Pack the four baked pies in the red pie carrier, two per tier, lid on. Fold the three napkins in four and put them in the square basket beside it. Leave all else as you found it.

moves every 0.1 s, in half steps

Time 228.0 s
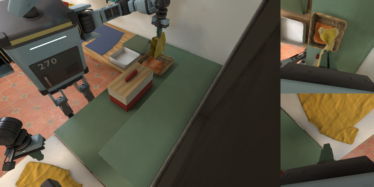C551 R396662289506599488408500461000e317593292 L535629489500600500581500442003e472595528

L492536542500506500500
L490534534
L486534526
L482534522
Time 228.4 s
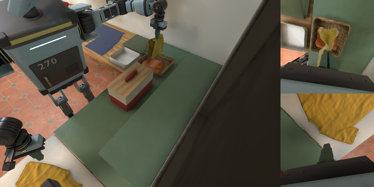C551 R396662289506599488408500461000e317593292 L533637497500600500580500440003e466595533

L481534520
L481534518
L484528512
L488520508
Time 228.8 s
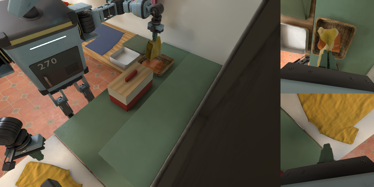C551 R396662289506599487408500461000e317593292 L530644501500600500580500440003e461596536

L494510505
Le500506500
hold
hold
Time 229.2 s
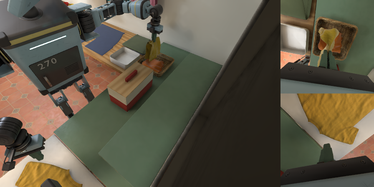C551 R396662289506599487408500461000e317592292 L529646502500600500580500440003e460597536

hold
hold
hold
hold
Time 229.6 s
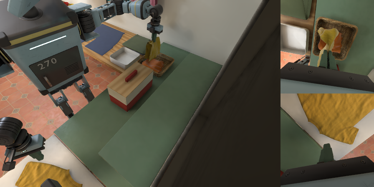C551 R396662289506599488408500461000e317593292 L529646502500600500580500440003e460597536

hold
hold
hold
hold
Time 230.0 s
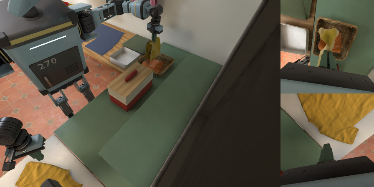C551 R396662289506599487408500461000e317593292 L529646502500600500580500440003e460597536

hold
hold
hold
hold
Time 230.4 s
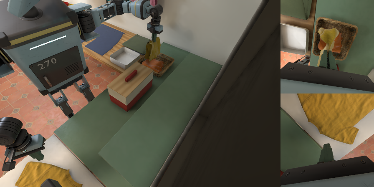C551 R396662289506599487408500461000e317593292 L529646502500600500580500440003e460597536

hold
hold
hold
hold
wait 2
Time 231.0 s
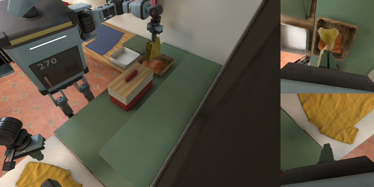C551 R396662289506599487408500461000e317593292 L529646502500600500580500440003e460597536

L497506503
L493512504
L490518507
L490524509
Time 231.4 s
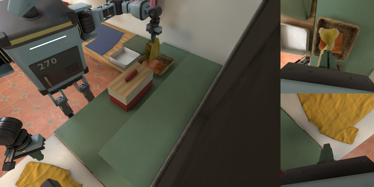C551 R396662289506599487408500461000e317593292 L527649503500600500580500440003e458597537

L491530508
L496530504
L500530500
L504530496e507508496
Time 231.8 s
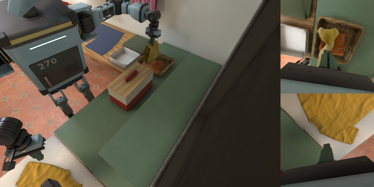C551 R396662289506599487408500461000e317593292 L526656503500600500580500440003e457597538

L512528489501500501500
L519524485501500501500
L521520484503500503500
L523520484
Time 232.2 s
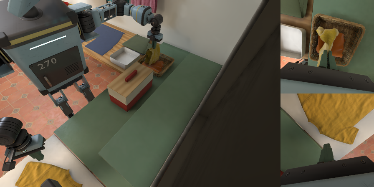C551 R396662289506599487408500461000e317593292 L530661500498600501580502440003e462597535

L525518483500500503500
L523520481501500504500
L523520481
L522520483501500501500
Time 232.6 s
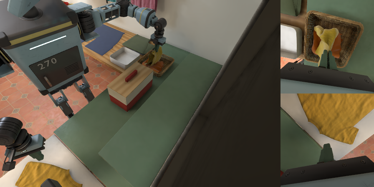C551 R396662289506599487408500461000e317593292 L535665496496600502580504440003e469596530

L521520484501500501500
L521522484501500501500
L519522485501500501500
L518524487501500501500
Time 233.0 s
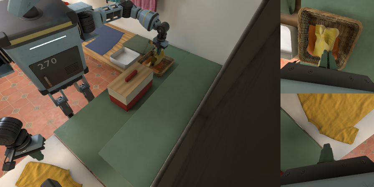C551 R396662289506599487408500461000e317593292 L540670493495600503580506440003e475596525

L518524487501502501500
L518524487501502501500
L519524485503500503500
L520524487
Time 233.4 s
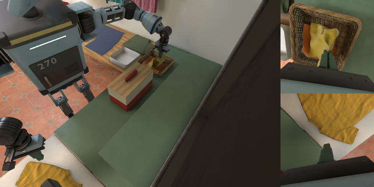C551 R396662289506599487408500461000e317593292 L543675490493600505579508440003e481596520

L519524485501500501500
L518522487501500501500
L516522488
L515522489501500501500
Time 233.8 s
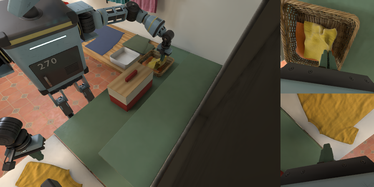C551 R396662289506599487408500461000e317593292 L548681487492599506579510440003e486596514

L513522491
L510520491
L510518493
L510518493
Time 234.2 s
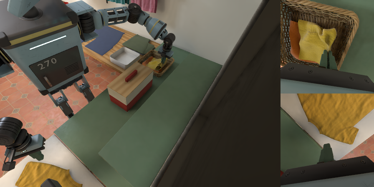C551 R396662289506599487408500461000e317593292 L550685485491599506579511440003e490597509

L509518492
L509518492501500501500
L512518492
L510520493
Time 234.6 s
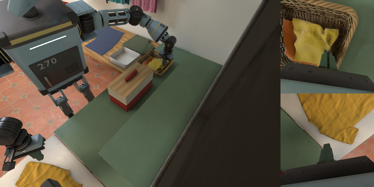C551 R396662289506599487408500461000e317593292 L552689484491599507579512440003e492599504

L507520493
L510518493
L507514493
L504510496501500501500
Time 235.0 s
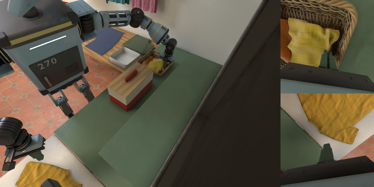C551 R396662289506599487408500461000e317593292 L554693482490599507579512440003e494601500

hold
L501502499
hold
L500500500
hold
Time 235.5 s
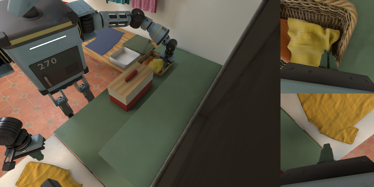C551 R396662289506599487408500461000e317593292 L554693482490599507579513440003e495602499

L500500500500500500513
hold
hold
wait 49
L500494500
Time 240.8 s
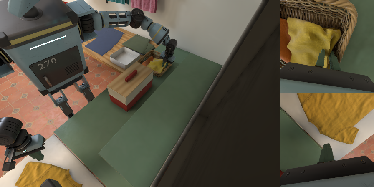C551 R396662289506599487408500461000e317593292 L554693482490599507579513440016e495602499

L500488500
L500482500
L501478501
L500476500
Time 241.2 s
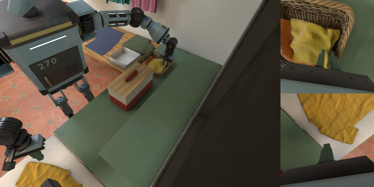C551 R396662289506599487408500461000e317593292 L554689482490599507579512440016e494600500

L500474500499500499500
L500464500497500497500
L500454500495500494500
R500500500 L499446501495500491500
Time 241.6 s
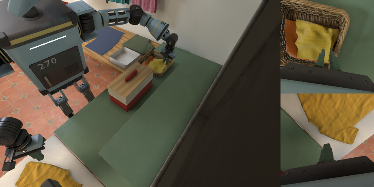C551 R396662289506599488408500461000e317593292 L554682482493600505579509440016e492598505

L496442504493500490500
L490438504492500491500
L484434506493500493506
L473430512
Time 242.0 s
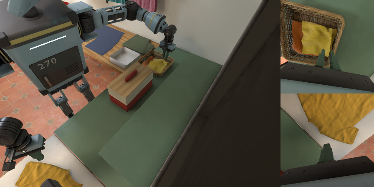C551 R396662289506599488408500461000e317593292 L552668483500600500580500439020e485595516

L461426517500500500507e457502545
L454424518e457508542
L454426518500500500503e462510538
R501496499499500499500 L464438514e470508530
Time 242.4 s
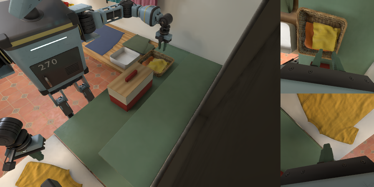C551 R396662289506599487408500461000e317593291 L543652487501600500580499439030e476596525

L474458510
L487480504
L496496501
hold
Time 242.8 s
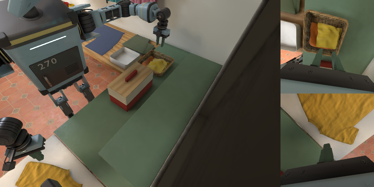C551 R396662289506599487408500461000e317593292 L540646488500600500580500440030e473597527

hold
R510500508499496499500 L497500481500508500500
R523502517499492499500 L492498459501516499500
R537506526497486497500 L489496434503524497500
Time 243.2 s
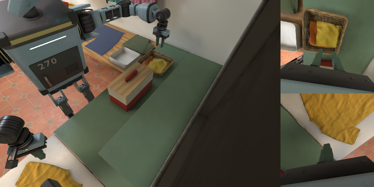C551 R398662290507599487409501458000e319593291 L538646484501600500576500435030e474596527

R545506532497482497500 L485494419503530497500
R548506535496480496500 L481492411503534497500
R551506535496482496500 L481492411502534496500
R551506535496482496500 L483494410503534494500
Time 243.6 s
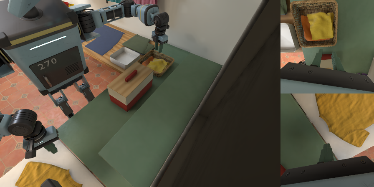C551 R409663297512598485416502446000e328594291 L535644465504600502558499418030e480594521

R551506535496480496500e547498501 L483494410504534496500
R548506535496480496500 L481494411503534497500
R551506535497482494500 L481498411502534496496
R549506536499482496500 L481500414502534496500
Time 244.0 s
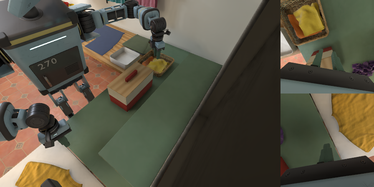C551 R420665305517597485425503434000e339595291 L530643446508600503535500406026e488592511

R549506536496480496500 L481500417500534497496e532484452
R549506536496480496500 L480502418499534496500
R549506536496482496500 L480504418497534494496
R551506535496482496500 L480506418499534496500
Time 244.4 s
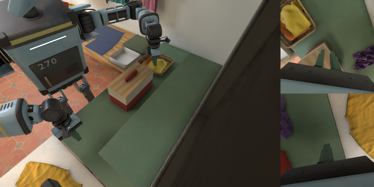C551 R431666313522596485435503424000e349596293 L526644428512599501509499400018e494589501

R551506535496482496500 L480506418497534497496
R551506535496480496500 L478508420499534496500
R549504536497480494500 L479508421499534496496
R548506538497482494500 L480506418499534496500e518490440
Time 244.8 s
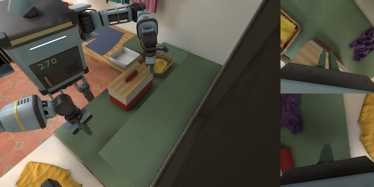C551 R442667320527595486447502415000e359598296 L521645410514599497483499401010e499588488

R549506536496482496500 L480506418499534496500e517490436
R549506536496480496500 L480506418499534496500e514492436
R548506535497480497500 L478508420499534496496
R551502535496482496500 L480502418497534494500
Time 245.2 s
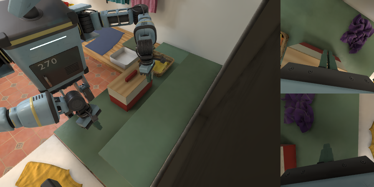C551 R452669327531594487458501409000e369599300 L517647394515599493461499408004e503586473

R548506535496482496500 L478506423499532496495
R537506529497486497500 L483506437497526497500
R527502521500490497500 L488504454499518499500
R514500512500494497500 L493502477499510499500
